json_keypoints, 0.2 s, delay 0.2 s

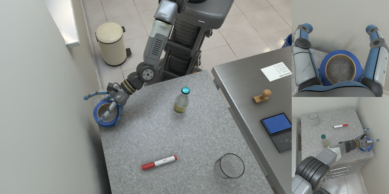R 705 -89 88, 82 -43 -38, -56 -51 -65, 126, tips 0 -77 119, 74 0 121, 0 86 115, -84 0 116. Camera 875 212 769, -40 -23 -89, -47 88 -2
{"arm": {"points": [606.5, -37.3, 132.8, 746.3, -51.2, 135.0, 664.0, -125.8, 40.1], "thumb": [0.0, -77.3, 118.7], "index": [74.0, 0.0, 120.9], "middle": [0.0, 85.8, 114.6], "ring": [-84.2, 0.0, 115.8]}}

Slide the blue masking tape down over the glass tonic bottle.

{"arm": {"points": [599.7, -28.4, 156.7, 739.6, -41.1, 158.7, 657.8, -116.5, 64.0], "thumb": [0.0, -78.1, 118.5], "index": [74.4, 0.0, 120.3], "middle": [0.0, 76.3, 120.0], "ring": [-75.1, 0.0, 120.6]}}
